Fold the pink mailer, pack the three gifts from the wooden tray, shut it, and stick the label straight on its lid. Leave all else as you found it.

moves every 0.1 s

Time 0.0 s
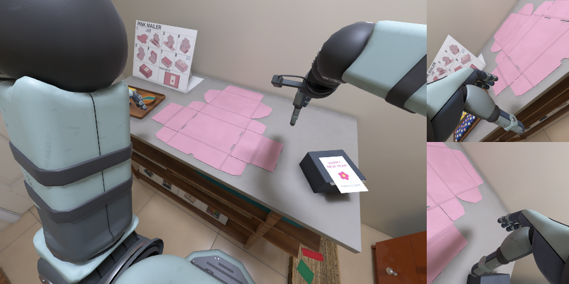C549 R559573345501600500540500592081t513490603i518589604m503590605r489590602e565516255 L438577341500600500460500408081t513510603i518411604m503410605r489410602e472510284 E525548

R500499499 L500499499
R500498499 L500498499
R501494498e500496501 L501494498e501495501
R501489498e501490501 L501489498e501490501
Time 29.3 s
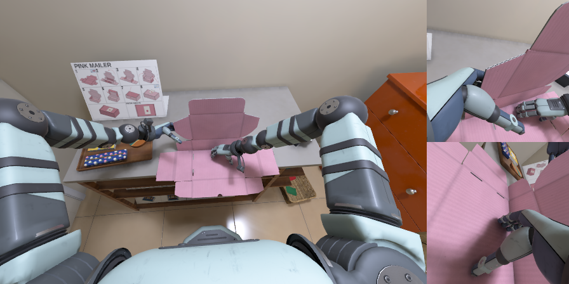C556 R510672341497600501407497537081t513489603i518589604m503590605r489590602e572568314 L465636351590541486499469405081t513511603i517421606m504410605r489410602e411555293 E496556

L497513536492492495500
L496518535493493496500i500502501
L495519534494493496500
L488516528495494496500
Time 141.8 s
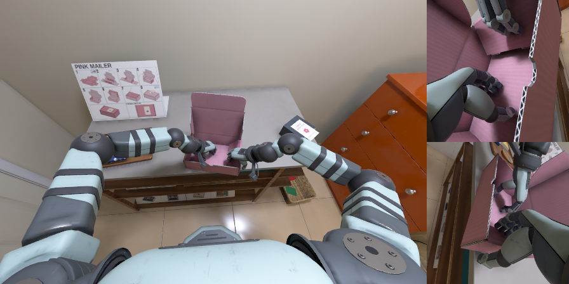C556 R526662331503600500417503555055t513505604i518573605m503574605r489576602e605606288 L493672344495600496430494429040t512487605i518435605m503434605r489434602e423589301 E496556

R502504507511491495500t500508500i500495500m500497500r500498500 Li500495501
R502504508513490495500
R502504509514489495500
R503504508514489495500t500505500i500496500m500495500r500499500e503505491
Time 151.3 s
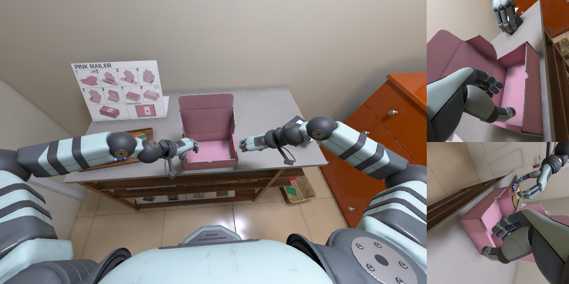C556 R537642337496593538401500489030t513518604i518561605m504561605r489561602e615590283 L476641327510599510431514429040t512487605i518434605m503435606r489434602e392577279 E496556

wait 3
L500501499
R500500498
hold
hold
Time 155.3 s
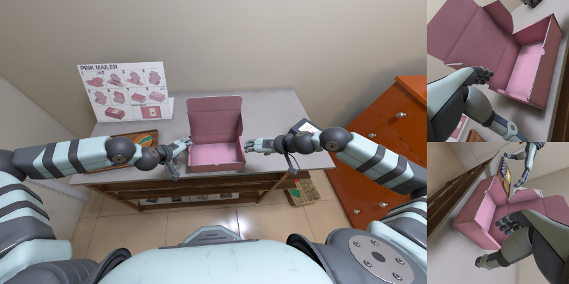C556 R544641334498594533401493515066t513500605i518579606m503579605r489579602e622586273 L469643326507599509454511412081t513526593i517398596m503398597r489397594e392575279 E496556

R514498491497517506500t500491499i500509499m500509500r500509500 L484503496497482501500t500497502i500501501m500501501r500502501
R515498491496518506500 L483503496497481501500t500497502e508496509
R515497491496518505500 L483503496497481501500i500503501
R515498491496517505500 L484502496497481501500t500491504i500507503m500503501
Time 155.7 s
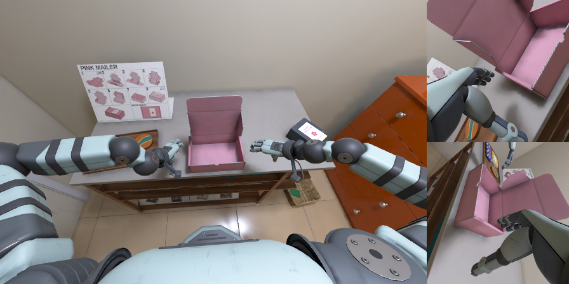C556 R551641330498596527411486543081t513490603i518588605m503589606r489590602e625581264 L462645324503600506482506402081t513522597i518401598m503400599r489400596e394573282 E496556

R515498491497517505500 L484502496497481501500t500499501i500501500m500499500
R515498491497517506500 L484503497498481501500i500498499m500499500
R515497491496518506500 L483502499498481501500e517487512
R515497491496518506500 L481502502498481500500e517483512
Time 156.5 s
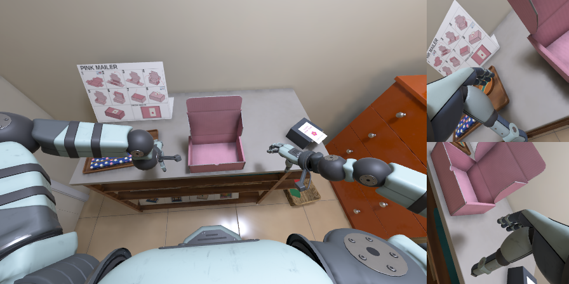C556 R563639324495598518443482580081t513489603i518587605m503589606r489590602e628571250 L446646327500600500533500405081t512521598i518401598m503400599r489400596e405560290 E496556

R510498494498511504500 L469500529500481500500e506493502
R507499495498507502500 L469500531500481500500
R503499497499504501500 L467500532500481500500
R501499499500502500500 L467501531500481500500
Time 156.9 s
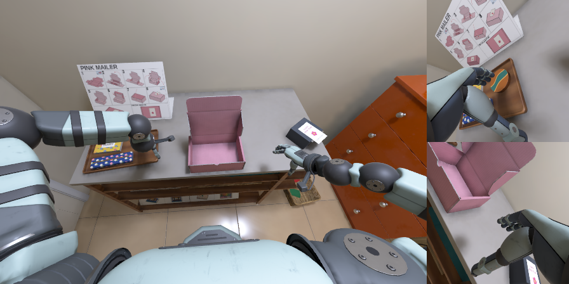C556 R567639322492598516457483588081t513489603i518587605m503589606r489590602e629568246 L432647340500600500560500420081t512521598i518401598m503400599r489400596e407559291 E496556

L467501532500481500500
L468500532500481500500
L468500532500481500500
L468500531500481500500
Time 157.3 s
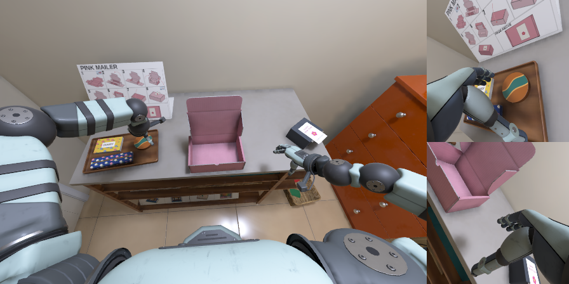C556 R567639322493598516457483589081t513489603i518587605m503589606r489590602e629568246 L418647354500600499580499440081t512521598i518401598m503400599r489400596e411561294 E496556

L471505529501483500500
L476513524501485501500
L483518516500489501500
L491517507
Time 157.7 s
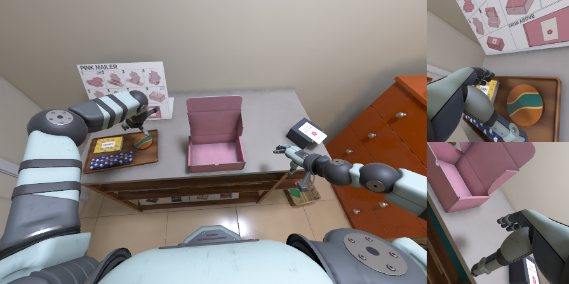C556 R567639322493598516457483589081t513489603i518587605m503589606r489590602e629568246 L408652364500600499591500458081t512521598i518401598m503400599r489400596e420569299 E496556

R499499498 L496512501501499500500
hold
hold
hold
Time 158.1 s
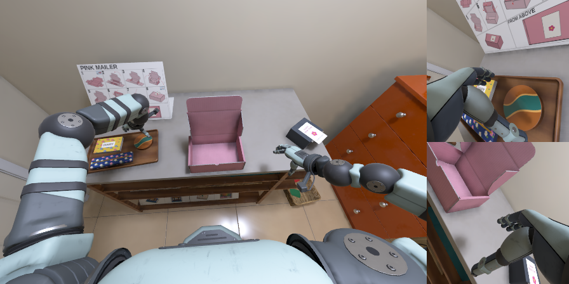C556 R567639322493598516457483589081t513489603i518587605m503589606r489590602e629568246 L407655365500600500591500459081t512521598i518401598m503400599r489400596e421571300 E496556

hold
hold
hold
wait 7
L500507499t500498501i500501501m500502502r500502501
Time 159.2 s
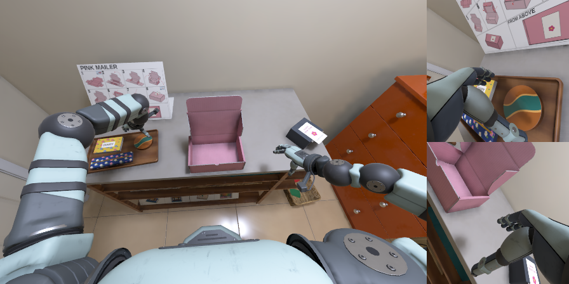C556 R567639322493598516457483589081t513489603i518587605m503589606r489590602e629568246 L407655364500600500591500459081t512521598i518401598m503400599r489400596e421571300 E496556

L500515499t500497501i500501500m500501500
L500525499t500490504i500504502m500503501
L500528499501500501500t500499500i500499500m500501500
L500524498t500495502i500503501m500503501
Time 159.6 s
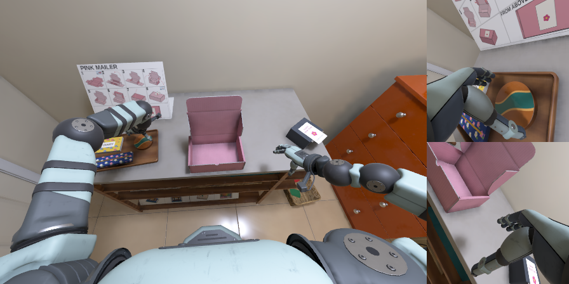C556 R567639322493598516457483589081t513489603i518587605m503589606r489590602e629568246 L407662365500600500591500459081t512516600i518403599m503402600r490402597e423577301 E496556

L500515498t500490503i500506502m500505501
L500507498500500500500t500503499i500500501m500500501
Lt500501499i500500501m500499500
Lt500509497i500497499m500497500
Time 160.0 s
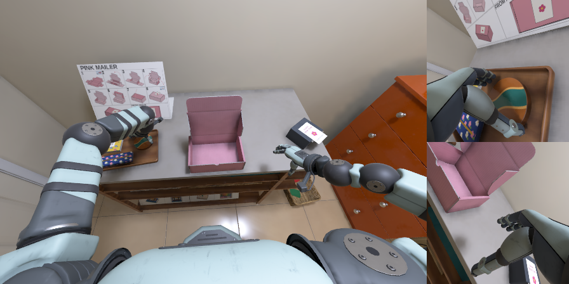C556 R567639322493598516457483589081t513489603i518587605m503589606r489590602e629568246 L407668365499600500591501459081t512514601i518404600m503403601r490402597e425580301 E496556

Lt500505498i500499499
hold
hold
L499500499
L499502499
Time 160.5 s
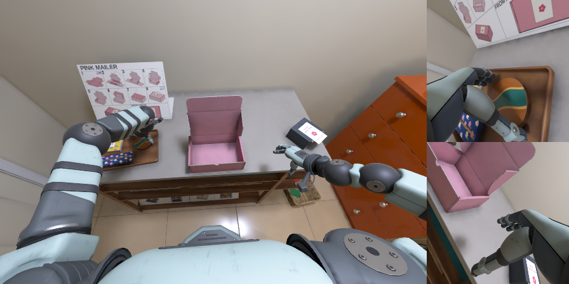C556 R567639322493598516457483589081t513489603i518587605m503589606r489590602e629568246 L407668365499600500591501459081t513519599i518403599m503402601r490402597e425580301 E496556

L500504499
L499505498
L499505498
L499505499
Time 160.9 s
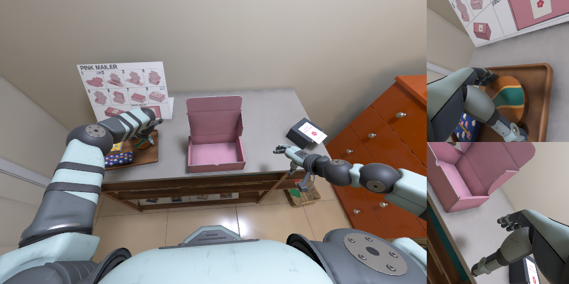C556 R567639322493598516457483589081t513489603i518587605m503589606r489590602e629568246 L407670364499600500591501459081t513519599i518403599m503402601r490402597e425582301 E496556

L500505499
L500505499
L500505499
L499505499
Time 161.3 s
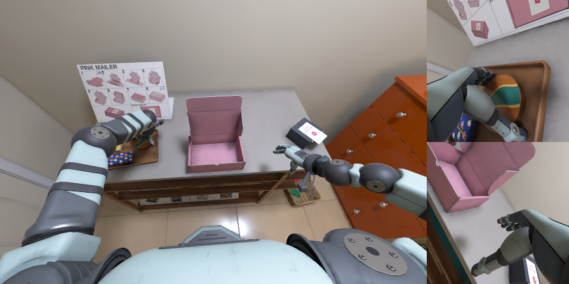C556 R567639322493598516457483589081t513489603i518587605m503589606r489590602e629568246 L407672365499600500591501459081t513519599i518403599m503402601r490402597e426584302 E496556

L499504498
hold
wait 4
Lt500496502i500502502m500503502r500501501
Lt500493504i500506504m500507504r500505503
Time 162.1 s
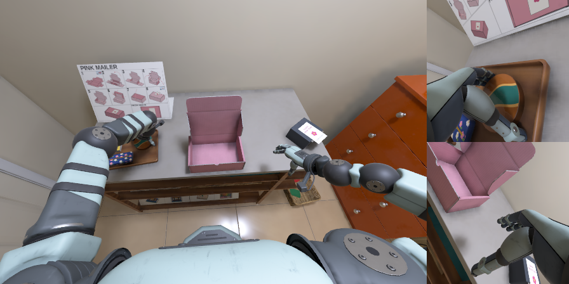C556 R567639322493598516457483589081t513489603i518587605m503589606r489590602e628568246 L407673365498600500591502459081t513519599i518403600m503402601r490402597e427585302 E496556

L499500499t500490505i500509505m500510505r500508505
Lt500489505i500511505m500513504r500511504
Lt500487504i500509503m500515503r500511503
Lt500496502i500502501m500510502r500507501
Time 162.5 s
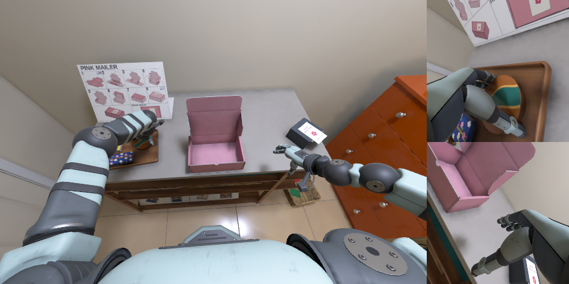C556 R567639322493598516457483589081t513489603i518587605m503589606r489590602e628568246 L407673365498600501591502459081t512514602i518409603m503406604r490411602e427585302 E496556

Lt500488503i500506502m500502500r500502501
Lt500478505i499510503m500503501r500503501
Lt501469505i499516504m500506501r501504501
hold
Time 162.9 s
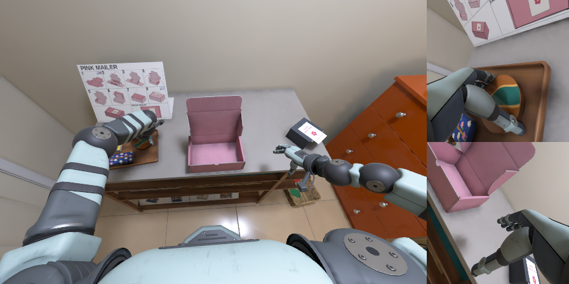C556 R567639322493598516457483589081t513489603i518587605m503589606r489590602e628568247 L407672365498600501591502459081t512511603i518409604m503408604r489411602e427585302 E496556

Li499517504m500508501r501506501
Lt500474504
L499502498r501507502
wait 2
L500501497
Lr501505501
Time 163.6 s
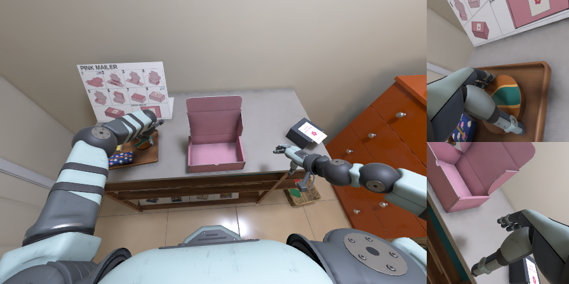C556 R567639322493598516457483589081t513489603i518587605m503589606r489590602e628568246 L407672365498600501591502459081t513511603i518410604m503409604r489411602e426584302 E496556

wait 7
Lt499474504
hold
hold
hold
hold
hold
L500497498
L500490498
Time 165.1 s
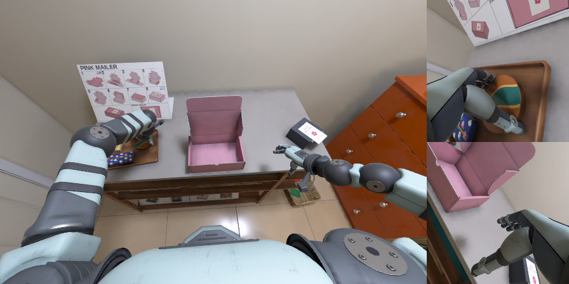C556 R567639322493598516457483589081t513489603i518587605m503589606r489590602e629568246 L407672364499600500591501459081t512511603i518410604m503409604r489411602e426584302 E496556

L500479499
L501469497500501500500e487479497
L508462489500506500500t498474504r502506501
L517460480500511500500
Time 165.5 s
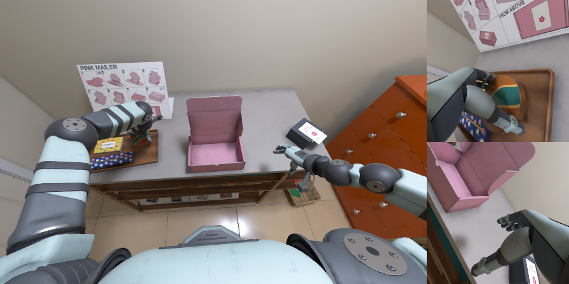C556 R567639322493598516457483589081t513489603i518587605m503589606r489590602e629568246 L410659362499600500589501454081t512511603i518410604m503409604r489411602e420575300 E496556

L525466472500515500500
L529474468500517500500
L531483466500519500500
L531489466500519500500
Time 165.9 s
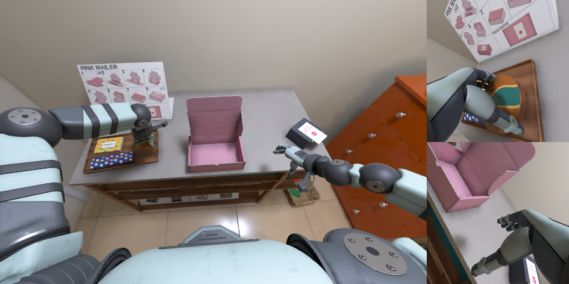C556 R567639322493598516457483589081t513489603i518587605m503589606r489590602e629568246 L421650351498600501577502436081t511511603i518410604m503409604r490411602e411563294 E496556

L531493466500519499500
L530497466499519499500e491495493
L530499466499519500500e494499496
L531499465500519500500
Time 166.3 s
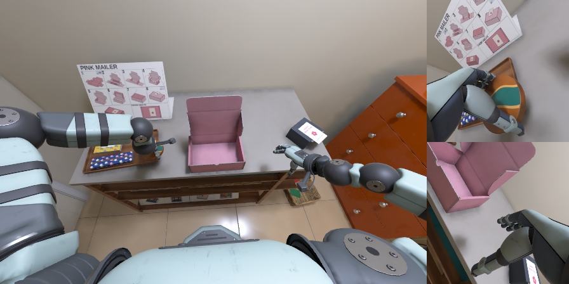C556 R567639322493598516457483589081t513489603i518587605m503589606r489590602e629568246 L434649338499600501557501418081t511511603i518410604m503409604r490411602e408559291 E496556

L534499466500519500500
L538500469500519500500e517493508
L545500474500517500500e532490515
L550500479500515500500t500475504i498515504m501507502e542489518
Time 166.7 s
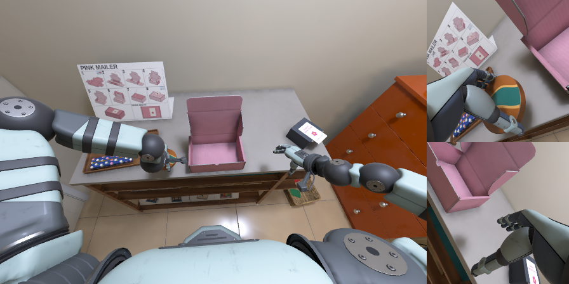C556 R567639322493598516457483589081t513489603i518587605m503589606r489590602e629568246 L451649326499600501533502406081t511511603i518410604m503409604r490411602e415556295 E496556

L554500486499512500500e554488518
L555499492499510499500e557491514
L555499497500507499500e551499511
L554499500500506499500e545508508
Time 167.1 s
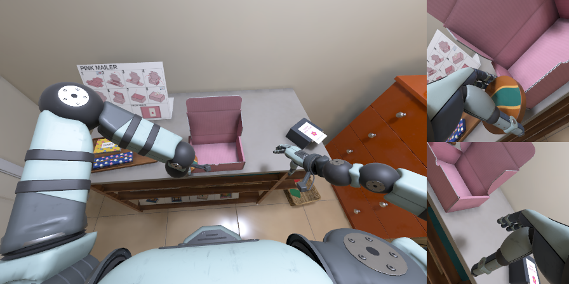C556 R567639322493598516457483589081t513489603i518587605m503589606r489590602e628568246 L473649324500600501519501402081t511512603i518410604m503410605r490412602e436553302 E496556

L554500502500505500500t501474505m500505501e542510506
L553499506500505500500e540509503
L546499518500504500500
L537500531500503500500
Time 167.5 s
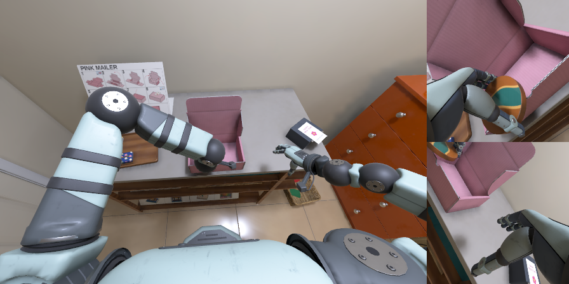C556 R567639322493598516457483589081t513489603i518587605m503589606r489590602e628568246 L496649331499600501512501401081t512513602i518410604m503410605r490412602e452557304 E496556

L525504542
L514511544
L506527530
L501541512
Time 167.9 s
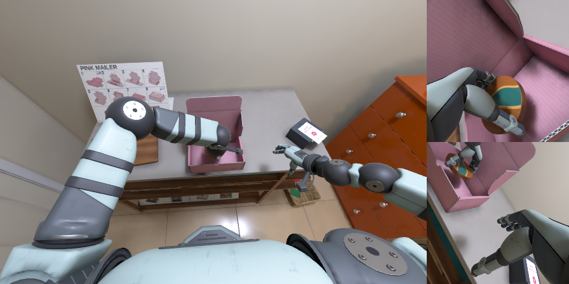C556 R567639322493598516457483589081t513489603i518587605m503589606r489590602e628568246 L502657345499600500510500401081t512513602i518410604m503410605r490412602e457563304 E496556

L500543501
L499535499
L498524498
L498516498e501515500
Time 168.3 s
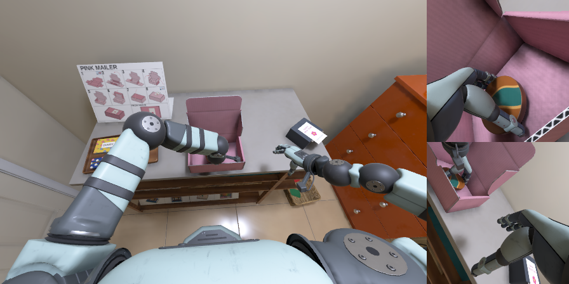C556 R567639322493598516457483589081t513489603i518587605m503589606r489590602e628568246 L502670346499600501510501401081t512513602i518410604m503410605r490412602e460574305 E496556

Le499508501
L499501499
hold
L499500499
hold
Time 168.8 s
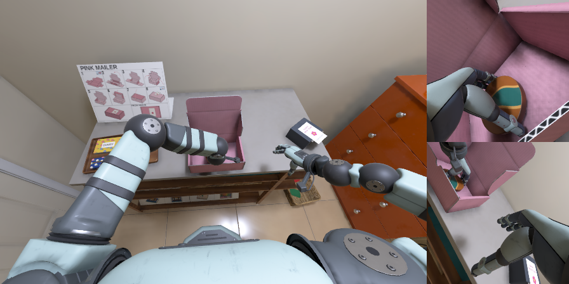C556 R567639322493598516457483589081t513489603i518587605m503589606r489590602e628568246 L502672345499600501510501401081t512513602i518410604m503410605r490412602e460576305 E496556

hold
hold
L499501499
L499503499
L499503499
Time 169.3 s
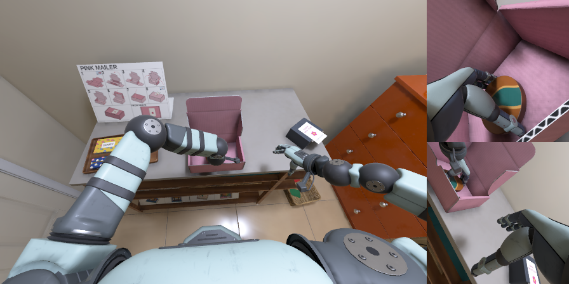C556 R567639322493598516457483589081t513489603i518587605m503589606r489590602e628568246 L502673346499600501510501401081t512513602i518410604m503410605r490412602e460577305 E496556

L499503499
L499503498t500473505m501504500
L499499499
hold
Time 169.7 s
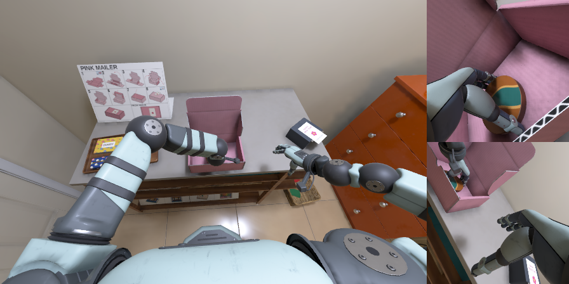C556 R567639322493598516457483589081t513489603i518587605m503589606r489590602e628568247 L502673346499600502510502401081t512512602i518410604m503409605r490412602e460577305 E496556

L499499499
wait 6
Lt500476504i499514503r501506501
Lt500490503i499506502m500502500r500502501
Lt500501500i499500500m500499500r500499500
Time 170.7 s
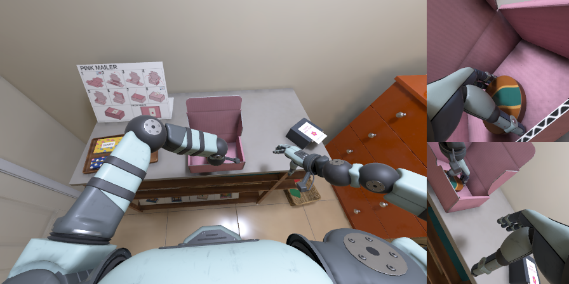C556 R567639322493598516457483589081t513489603i518587605m503589606r489590602e628568246 L502673346500600501510501401081t513513602i518410604m504410604r489412602e460577305 E496556

Li500499500
Li500499499m500499499r500499500
Lt500500499i500499499m500499499r500499500
Lt500501499i500498498m500497498r500498499
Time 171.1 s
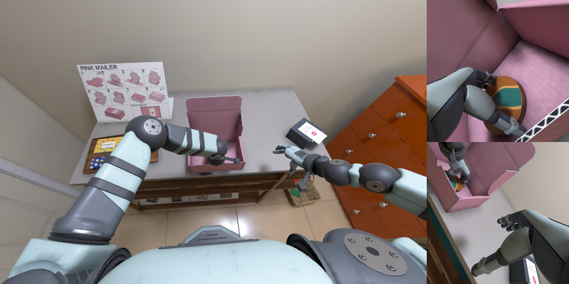C556 R567639322493598516457483589081t513489603i518587605m503589606r489590602e628568246 L502673346499600501510501401081t513514602i518409604m503408604r489410602e460577305 E496556

Lt500506496i500492495m500494497r500494497
Lt499507495i500487492m500494496r500491495
Lt500504497i500488492m500496498r500493496
Lt500501500i500493496
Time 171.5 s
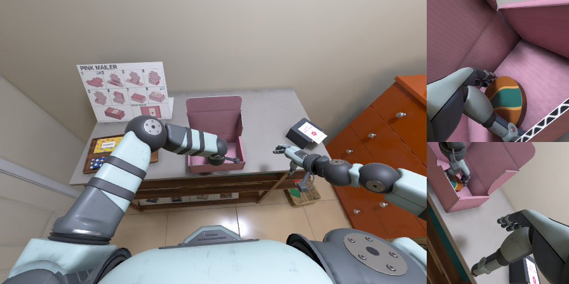C556 R567639322493598516457483589081t513489603i518587605m503589606r489590602e628568246 L502673346499600501510501401081t512520597i517400599m503402600r489403598e460577305 E496556

Lt501499501i500501499
Li500504502
Lt500499500
hold
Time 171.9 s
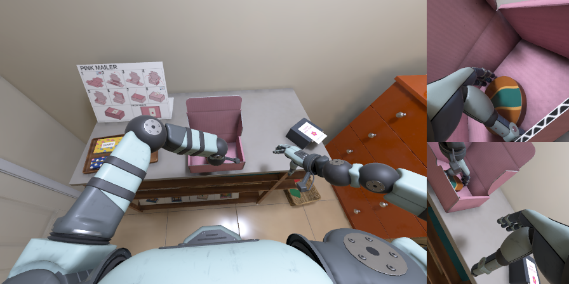C556 R567639322493598516457483589081t513489603i518587605m503589606r489590602e628568246 L502673346499600501510501401081t513519599i517401599m503402600r489402597e460577305 E496556

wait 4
L499499499
hold
hold
hold
L499499499
hold
hold
L499491499i500502501m500501501r500501501
L498481499t500499501i500503501m500501500r500502501
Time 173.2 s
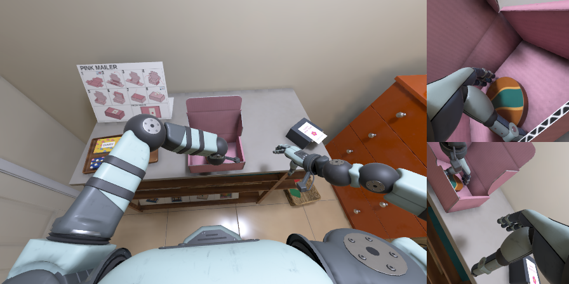C556 R567639322493598516457483589081t513489603i518587605m503589606r489590602e628568246 L502671345500600501510501401081t512519599i517403600m503402601r489402597e460576305 E496556

L497465499t500493503i500506503m500503501
L496454497499500499500t500499501i501500500m500501501
L495450490t500495502i500503501m500502501
L492456479499500500500t500502499i500498499m500500501
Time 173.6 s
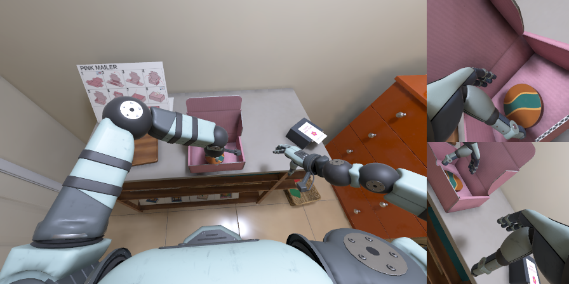C556 R567639322493598516457483589081t513489603i518587605m503589606r489590602e628568246 L501655344501600500511500401081t512515600i518406601m503404602r489403598e455564305 E496556

L486471465
L479488456e488487498
L466497462e477494500
L453499474
